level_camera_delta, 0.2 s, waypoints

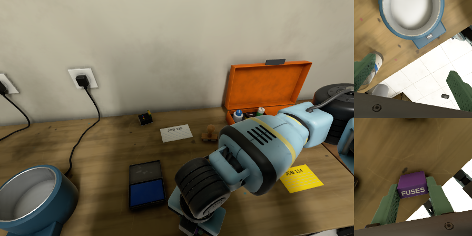R 39 470 113, -1 100 -1, 86 0 -50, 41. L -409 262 83, 0 100 0, 76 0 -65, 110. Base. Head -9 43. Camera 1313, 0 68 73, 100 0 0

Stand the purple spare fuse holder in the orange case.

R501485502500500500498
